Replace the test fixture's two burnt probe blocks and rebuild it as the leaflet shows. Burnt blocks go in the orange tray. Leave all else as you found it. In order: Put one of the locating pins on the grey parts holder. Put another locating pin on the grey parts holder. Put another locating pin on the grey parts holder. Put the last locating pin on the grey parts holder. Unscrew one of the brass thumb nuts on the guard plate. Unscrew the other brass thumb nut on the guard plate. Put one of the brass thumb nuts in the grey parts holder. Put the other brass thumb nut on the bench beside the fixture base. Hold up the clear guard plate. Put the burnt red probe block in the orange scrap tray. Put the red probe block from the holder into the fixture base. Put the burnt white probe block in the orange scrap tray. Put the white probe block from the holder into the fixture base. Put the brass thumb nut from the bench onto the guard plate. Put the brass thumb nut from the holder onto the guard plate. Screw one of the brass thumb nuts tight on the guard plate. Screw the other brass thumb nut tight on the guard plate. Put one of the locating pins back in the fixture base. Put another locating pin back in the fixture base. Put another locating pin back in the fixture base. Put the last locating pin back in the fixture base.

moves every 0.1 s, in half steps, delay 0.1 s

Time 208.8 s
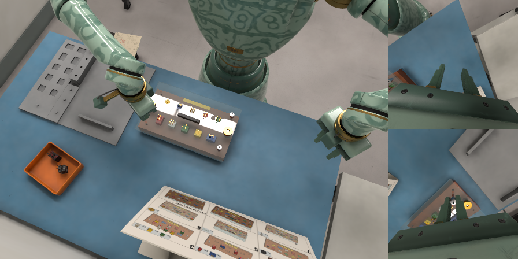C567 R459686336500600499438500579012e417621394 L582678308500600501547500412040e642638343

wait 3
R499506498
R499512498
R500514500
R500512500
R500512500
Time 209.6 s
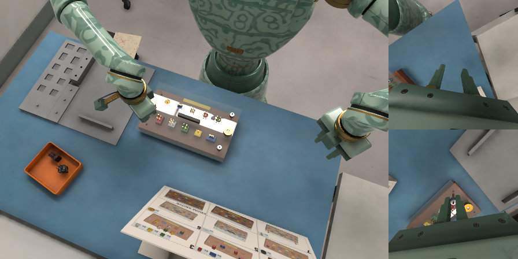C567 R459689335500600500438500579012e418622394 L582678308500600501547500412040e642638343

R501514502
R501516502
R500516500
R500518500
R500522500
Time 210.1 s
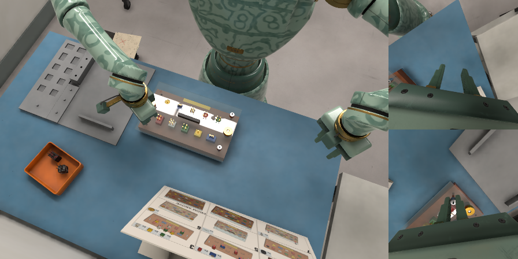C567 R459693335500600500438500579012e418624393 L582678308500600501547500412040e642638343

R500522500
R500524500
R500520500
hold
R500504500
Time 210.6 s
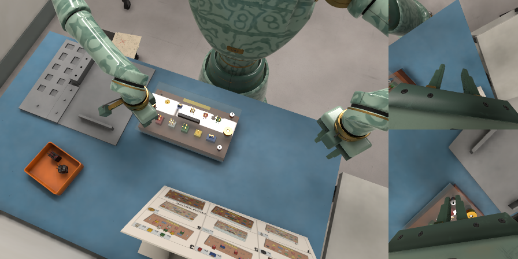C567 R459697335500600500438500579012e418627393 L582678308500600501547500412040e642638343

R500500500
R500498500
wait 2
R500498500500500500515
R500498500500500500514
hold
